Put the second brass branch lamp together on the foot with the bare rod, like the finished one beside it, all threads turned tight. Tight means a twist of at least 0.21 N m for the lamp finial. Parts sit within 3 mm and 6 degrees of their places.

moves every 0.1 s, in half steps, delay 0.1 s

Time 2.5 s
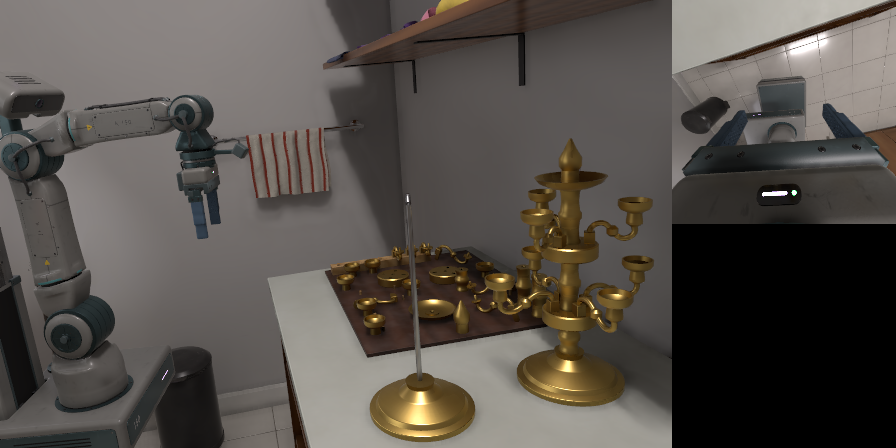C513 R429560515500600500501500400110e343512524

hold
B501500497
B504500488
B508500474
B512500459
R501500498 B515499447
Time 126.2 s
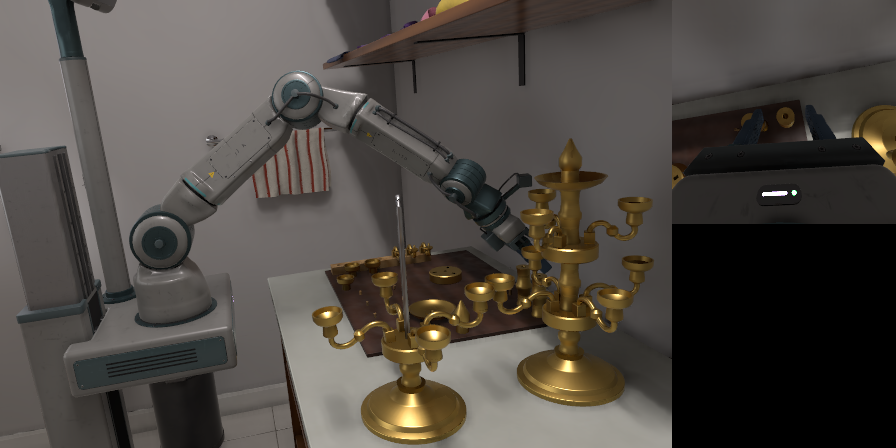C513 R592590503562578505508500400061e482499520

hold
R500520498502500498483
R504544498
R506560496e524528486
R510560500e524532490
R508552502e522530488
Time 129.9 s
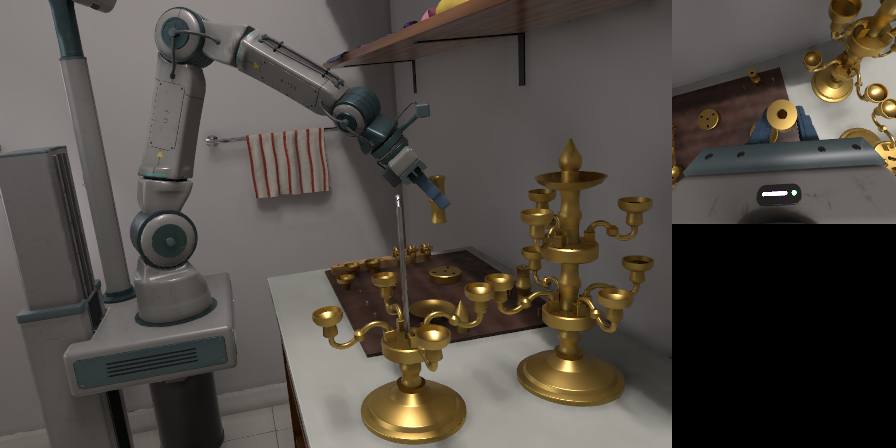C513 R543550488562578497494500400032e431465515

R467434398500528500500
R467434398500530500500
R465436400500530500500
R466436402498528498500
R464436402498524498500
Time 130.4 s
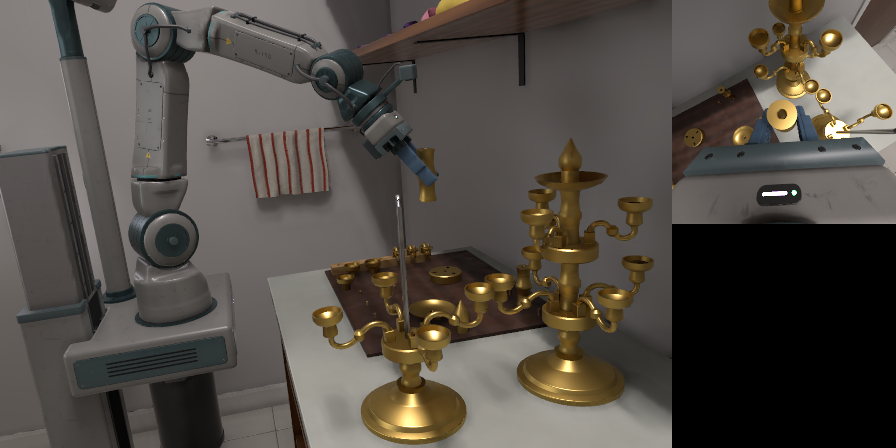C513 R534534463560578482470500405032e423463510

R464440402498522498500
R459444400498518498500
R456450402498514498500
R452464410500510498500
R450486428500506498500
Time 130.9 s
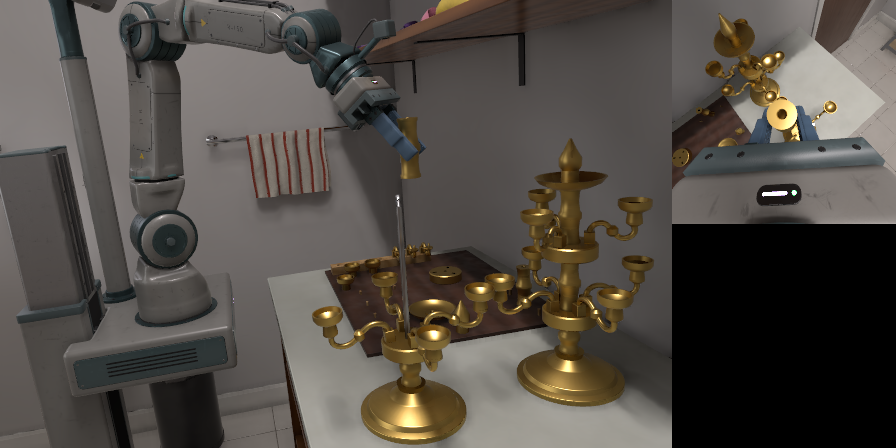C513 R524521438557577473457500410032e420463506

R462500452500504498500
R480502478
hold
hold
hold
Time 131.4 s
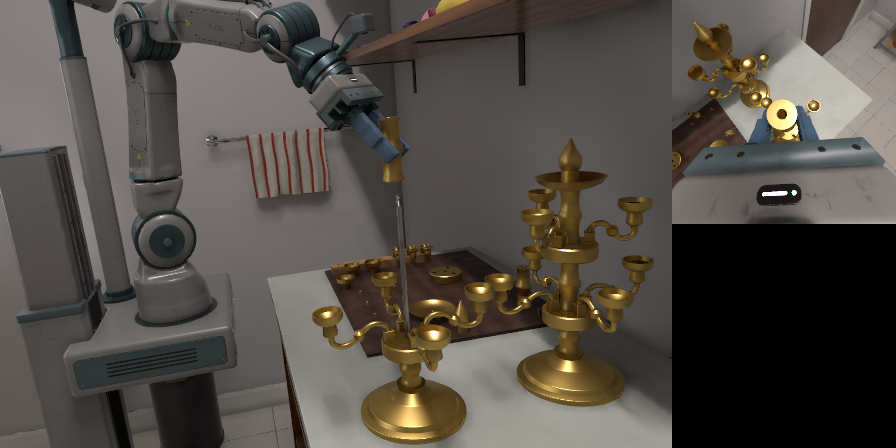C513 R519521432558577472455501411032e418463505

hold
R504510500
R506520498498500502500
R506522498
R502516500
R498518500
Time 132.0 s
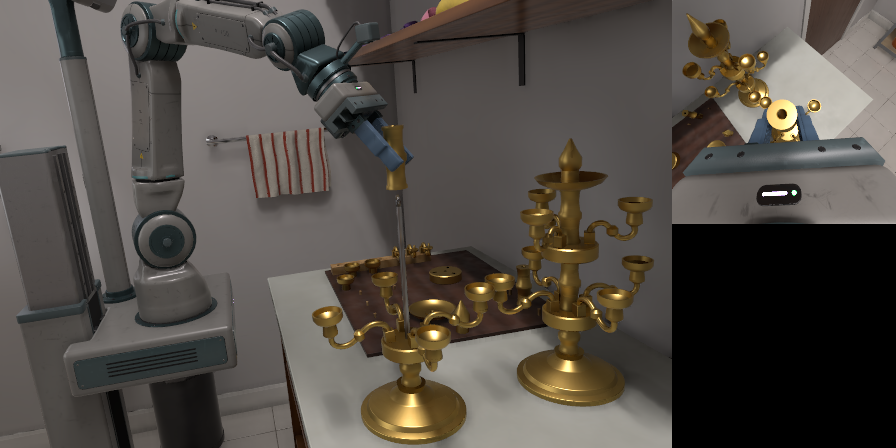C513 R520525432557577471455499411032e421463506

R498522500
R500526500
R500524500
R500516500
hold
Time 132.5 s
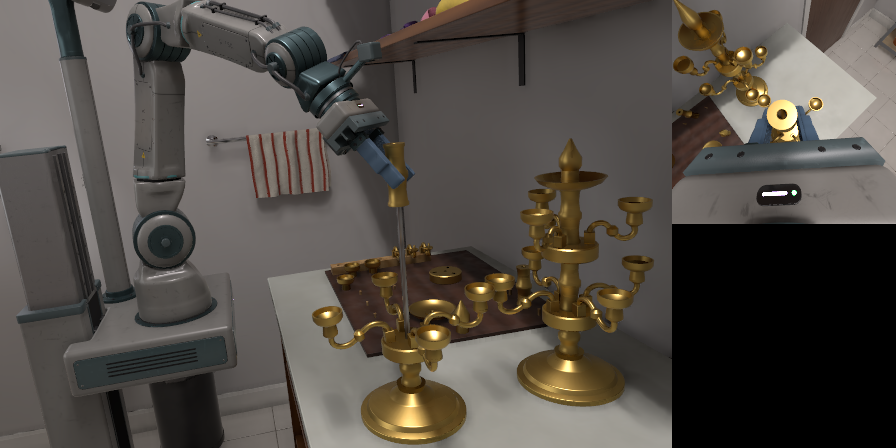C513 R520531432557577471455500411032e424464506

hold
hold
R500528500
R500562500
R500588500
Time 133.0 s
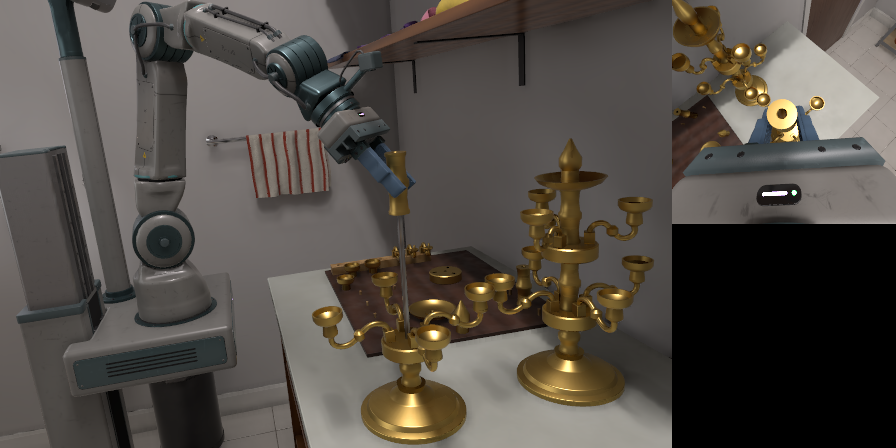C513 R520538432557577471455500411032e427464507

R500594500e548512498
R500600500e552514492
R502600500e550516480
R502598500502498498500e546516470
R500596500
